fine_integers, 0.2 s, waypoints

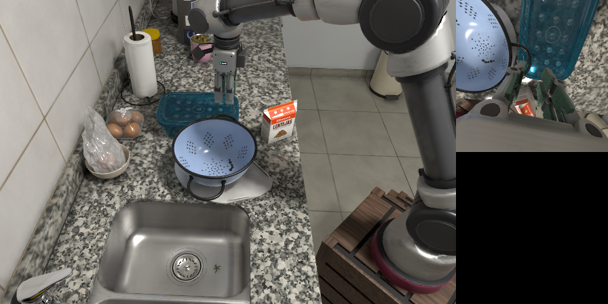R 332 -665 159, 0 -1 -100, -79 -61 0, 32. Camera 861 -99 732, -48 -50 -72, -73 68 2
33198,-66453,15918,28141,-13830,58,3189

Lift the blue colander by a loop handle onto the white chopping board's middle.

31156,-68077,21318,28244,-13761,110,6838
